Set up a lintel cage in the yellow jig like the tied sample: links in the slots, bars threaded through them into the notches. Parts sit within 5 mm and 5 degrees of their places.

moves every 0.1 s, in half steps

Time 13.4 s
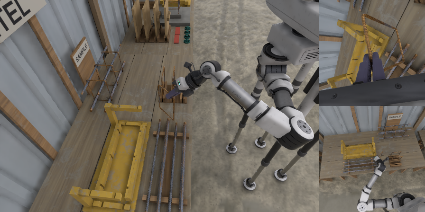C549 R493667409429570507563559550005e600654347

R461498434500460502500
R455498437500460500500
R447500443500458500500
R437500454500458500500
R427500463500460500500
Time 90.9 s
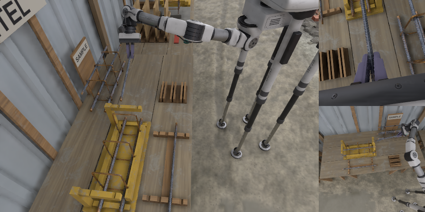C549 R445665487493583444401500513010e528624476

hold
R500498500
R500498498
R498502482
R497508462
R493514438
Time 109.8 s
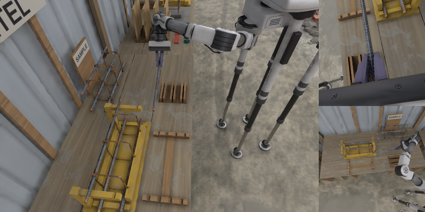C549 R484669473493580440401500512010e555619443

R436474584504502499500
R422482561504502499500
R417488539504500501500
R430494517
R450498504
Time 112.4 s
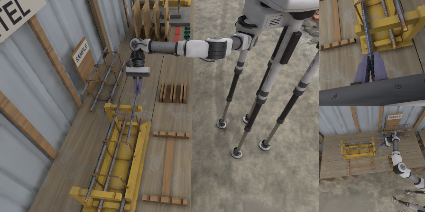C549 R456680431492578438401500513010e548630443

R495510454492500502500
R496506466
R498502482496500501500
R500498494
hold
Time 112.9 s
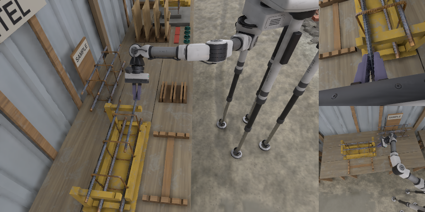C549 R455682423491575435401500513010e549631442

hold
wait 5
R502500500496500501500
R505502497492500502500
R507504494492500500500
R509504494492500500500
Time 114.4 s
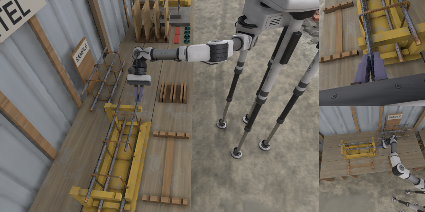C549 R457684422490569428401500514010e550631441

R501504498494500500500
hold
hold
hold
R500500500500500500514
hold
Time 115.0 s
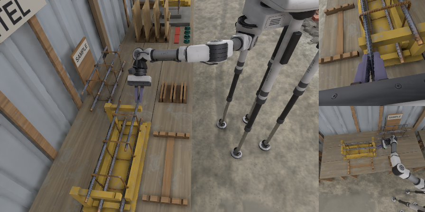C549 R457685421490567426401500513010e549631441

hold
hold
hold
hold
R502500508
R503498520
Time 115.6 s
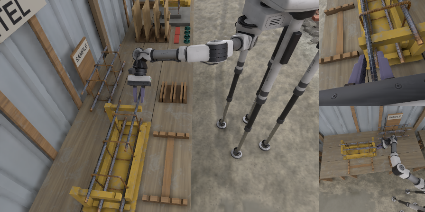C549 R457685422490567426401500513024e549631441

R504498542
R506498566498500500500
R509498586
R512498596498500500500
R513500600
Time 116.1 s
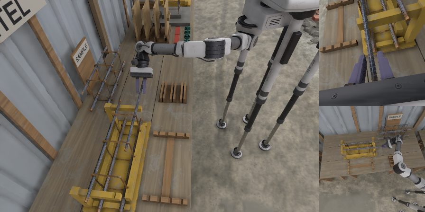C549 R459685437490566426401500514024e546629445

R513500600498500500500
R512498598
R513498592
R509498576498498500500
R507500554
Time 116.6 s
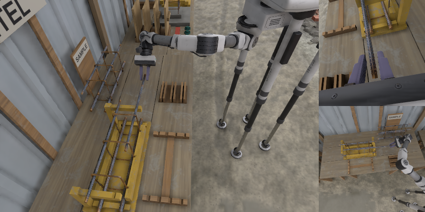C549 R463684463489564424401500514024e539629453

R504500532
hold
hold
hold
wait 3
R500502498
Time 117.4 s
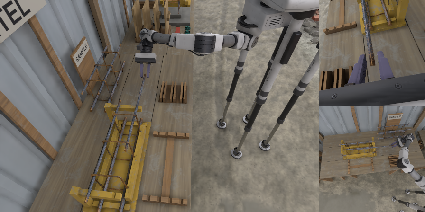C549 R463684467490564424401500513024e538629455

hold
hold
hold
R500498502
R501496504500500500476
hold
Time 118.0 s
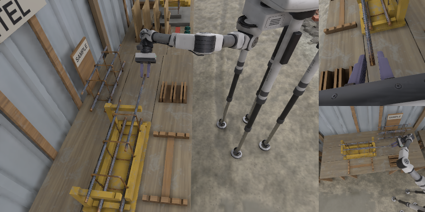C549 R463684467490564424401500513024e538629455

hold
hold
hold
hold
R501500496
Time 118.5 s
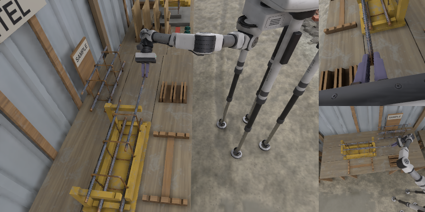C549 R463684468490564424401500513010e538629455

R500500482
R497500464
R493500438
R490500420
R491500416
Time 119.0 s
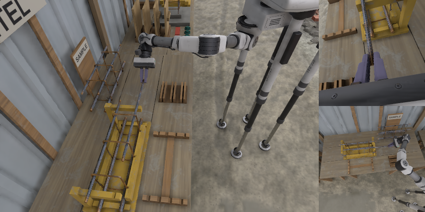C549 R462684454490565425401500514010e541629450

R490500420
R492500426
R493500432
R494502435
R493502440
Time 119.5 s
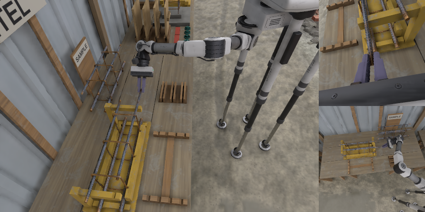C549 R459684436489565425401500514010e547629445

R494502442
R495504446
R495504448
R496502450
R495500454
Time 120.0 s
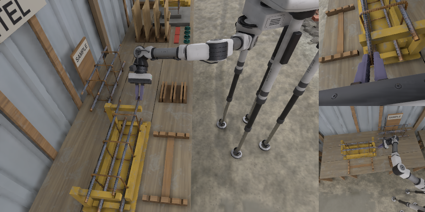C549 R457684423489565425401499514010e549630442

R496500458
R498498466498500499500
R499498471
hold
R500500494
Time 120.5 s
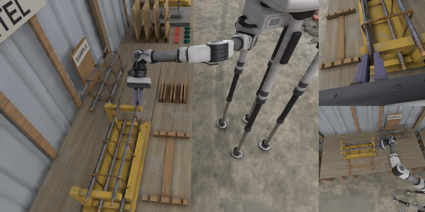C549 R457684416490565425401500514010e550631441

hold
hold
R500500500498500500514
hold
hold
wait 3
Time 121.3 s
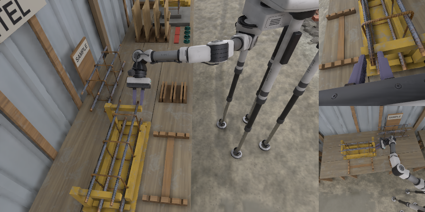C549 R457684416490565424401500513024e550631441

hold
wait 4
R500500502
hold
hold
hold
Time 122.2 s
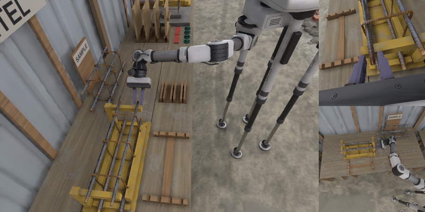C549 R457684417490565424401500514024e550631441

R500494510
R502486524
R505472546
R509460562
R514448571
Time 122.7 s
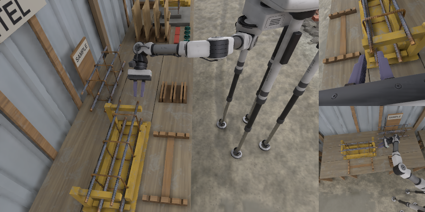C549 R458679425489564424401500514024e550628443

R516442572
R516440566
R516444558
R513454542
R509470527
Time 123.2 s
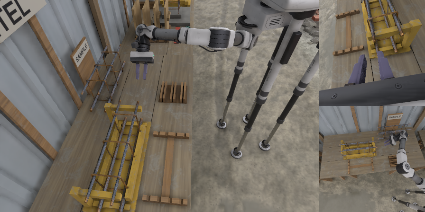C549 R462663441489564424401500514024e550619447

R503486512
hold
hold
hold
hold
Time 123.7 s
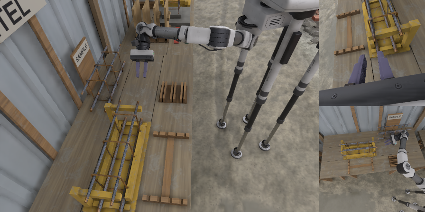C549 R463663442490564424401500514024e550618448

hold
hold
hold
hold
hold
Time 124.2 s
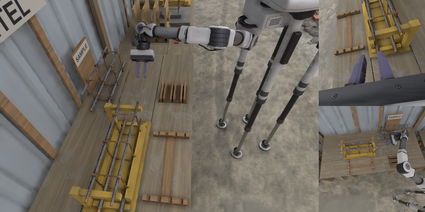C549 R463663442490564424401500514024e550618448

done
